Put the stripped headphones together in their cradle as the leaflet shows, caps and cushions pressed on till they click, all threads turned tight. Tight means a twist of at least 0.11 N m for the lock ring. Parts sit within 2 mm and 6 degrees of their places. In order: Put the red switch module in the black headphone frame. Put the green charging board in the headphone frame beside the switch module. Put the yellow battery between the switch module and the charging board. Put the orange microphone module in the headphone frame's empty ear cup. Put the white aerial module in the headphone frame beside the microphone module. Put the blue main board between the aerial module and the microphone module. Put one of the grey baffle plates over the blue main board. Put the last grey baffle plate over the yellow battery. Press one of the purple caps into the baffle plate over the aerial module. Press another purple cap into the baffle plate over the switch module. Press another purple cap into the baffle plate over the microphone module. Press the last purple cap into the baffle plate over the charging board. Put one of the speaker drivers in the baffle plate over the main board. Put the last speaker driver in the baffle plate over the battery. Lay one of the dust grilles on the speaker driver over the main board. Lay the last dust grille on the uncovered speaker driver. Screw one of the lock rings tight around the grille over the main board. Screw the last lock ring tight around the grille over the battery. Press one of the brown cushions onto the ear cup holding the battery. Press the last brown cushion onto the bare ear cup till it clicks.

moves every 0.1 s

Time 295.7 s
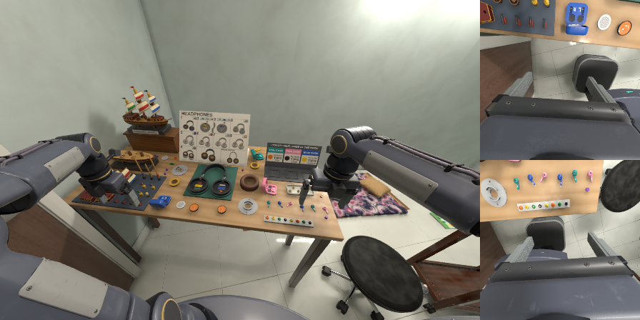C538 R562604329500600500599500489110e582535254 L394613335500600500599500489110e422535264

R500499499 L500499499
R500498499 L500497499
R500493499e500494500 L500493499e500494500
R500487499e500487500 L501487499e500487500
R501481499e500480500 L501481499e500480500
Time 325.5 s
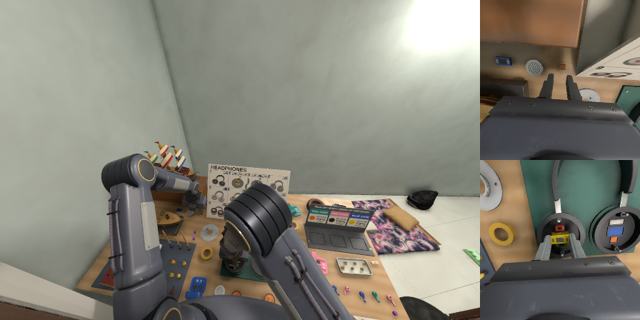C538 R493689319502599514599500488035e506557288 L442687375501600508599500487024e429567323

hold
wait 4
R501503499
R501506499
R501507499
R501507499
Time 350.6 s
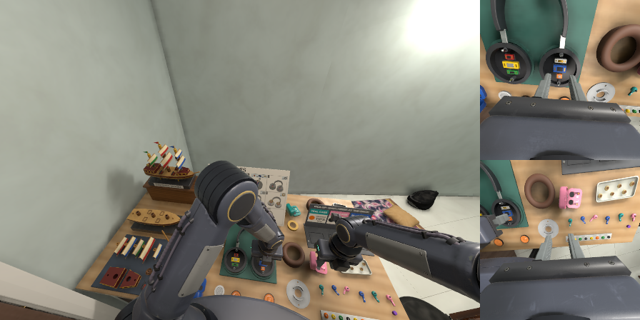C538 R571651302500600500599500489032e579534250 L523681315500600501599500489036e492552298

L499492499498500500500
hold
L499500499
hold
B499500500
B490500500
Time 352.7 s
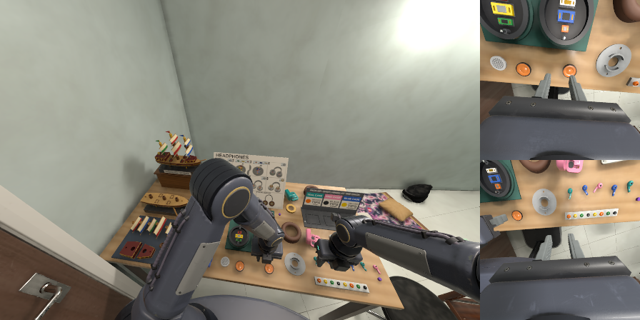C538 R571651302500600500599500489032e579534250 L523680315500600500599500489036e489552299

R491520510500490500500 L497483500
R486533518500479500500 L490485509500498500500
R483541523500470499500 L480494519500496500500
R481547526500464499500 L470500531500492500500
R481549525500463500500 L461502540500489500500
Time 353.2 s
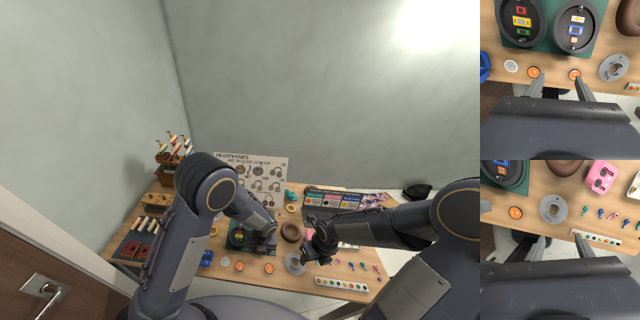C538 R564669312501600500596500529061e573539279 L516675322500600500600500495061e482549301

R484544520500470501500 L457504544500486500500
R488538514501479500500 L456504544500484500500
R493527507501489500500 L456504545501483500500
R497517502 L456504545501482500500
R500508500 L457504545500482500500
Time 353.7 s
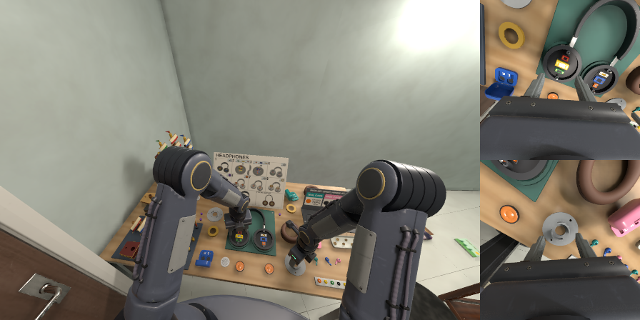C538 R559686318500600499581500558061e568552300 L496677343501600500598499520061e468552312

R500504499 L458504544500483500500
L456505545500483501500
L456505545501484501500
L460505542501486500500
L462506539501488500500
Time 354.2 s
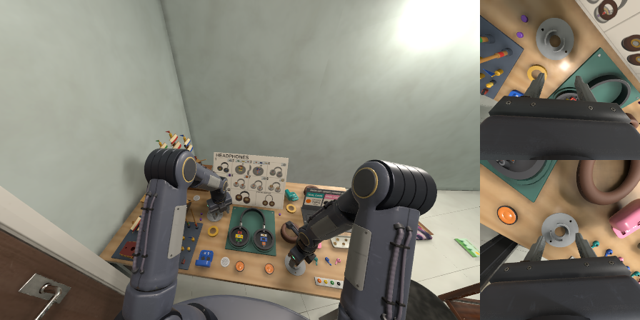C538 R559687318500600500581500558061e568552301 L471680368500600500587500550061e457560321

L470509531500492500500
L480512521500495500500
L489513511
L497512503
L500508499
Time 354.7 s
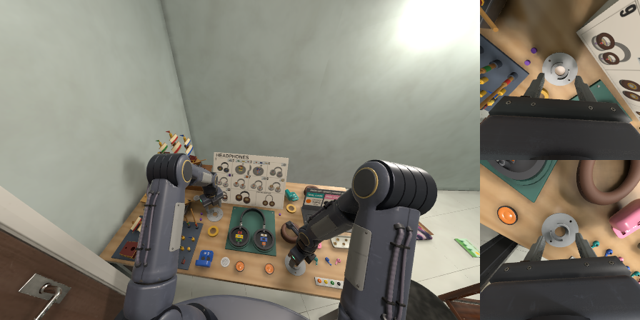C538 R559687318500600500581500558061e568552301 L462686378500600500582500557061e453568327

L501504499
L500501499
hold
hold
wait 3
L501499499
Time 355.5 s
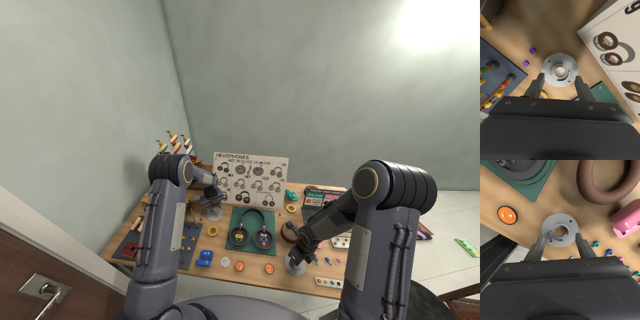C538 R559687318500600500582500558061e568552301 L462688378500600500582500557061e453569328

R501500499
hold
hold
L500499499
R499501499
R499510499
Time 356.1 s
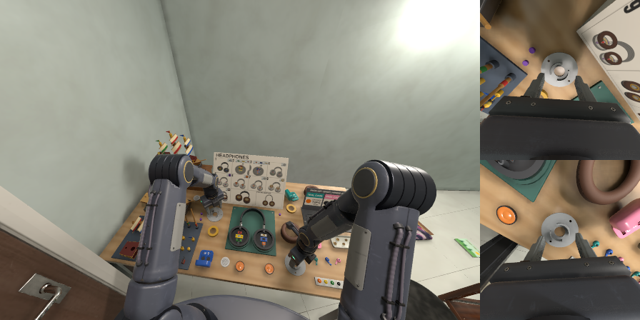C538 R559688318500600500582500558061e568553302 L462687378500600500582500557061e453569328

R500519498500499500500
R500520498
R500514499
R500508500
hold
